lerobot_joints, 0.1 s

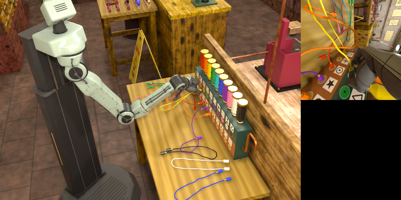R joints -51 25 97 34 -77 -105, 435 595 139, 56 57 -61, -77 63 -12, 2, tips 18 41 127, 25 69 132, 8 54 75, -14 52 67. Torso joints 573. Base. Camera 1251 -811 1331, -52 60 -61, 78 62 -6
{"j1.pos": -50.6, "j2.pos": 25.2, "j3.pos": 97.5, "j4.pos": 33.7, "j5.pos": -76.6, "j6.pos": -105.3, "grip.pos": 1, "thumb_x.pos": 18.0, "thumb_y.pos": 41.1, "thumb_z.pos": 127.5, "index_x.pos": 25.2, "index_y.pos": 69.5, "index_z.pos": 132.0, "middle_x.pos": 8.3, "middle_y.pos": 54.5, "middle_z.pos": 75.3, "ring_x.pos": -13.9, "ring_y.pos": 52.1, "ring_z.pos": 67.4, "t1.pos": 572.9, "forward.pos": 0.0, "left.pos": 0.0, "turn_left.pos": 0.0}

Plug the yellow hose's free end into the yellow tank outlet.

{"j1.pos": -51.4, "j2.pos": 26.3, "j3.pos": 96.7, "j4.pos": 31.0, "j5.pos": -77.3, "j6.pos": -101.6, "grip.pos": 0, "thumb_x.pos": 20.4, "thumb_y.pos": 49.5, "thumb_z.pos": 124.4, "index_x.pos": 27.0, "index_y.pos": 56.9, "index_z.pos": 124.1, "middle_x.pos": 8.3, "middle_y.pos": 54.4, "middle_z.pos": 75.4, "ring_x.pos": -13.9, "ring_y.pos": 52.0, "ring_z.pos": 67.5, "t1.pos": 572.9, "forward.pos": 0.0, "left.pos": 0.0, "turn_left.pos": 0.0}
